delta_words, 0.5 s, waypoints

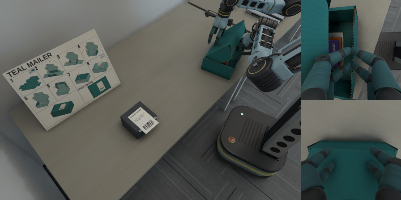R 343 737 933, -4 100 -1, 50 3 87, 75, tips 19 -45 131, 19 46 131, -19 46 131, -19 -46 131. L 479 753 853, 0 92 39, 85 20 -48, 0, tips 19 7 130, 19 -6 130, -19 -6 130, -19 7 131. Base. Camera 1619, -1 81 58, 100 1 0

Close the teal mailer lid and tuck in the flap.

R right 10 down 10 near 6 tipnear 1 tipright 2 open 1t500500500i500500500m500501501r500500500 L right 12 down 20 near 8 tipnear 3 tipright 6t500499499i500503499m500502499r500496499 B500500500
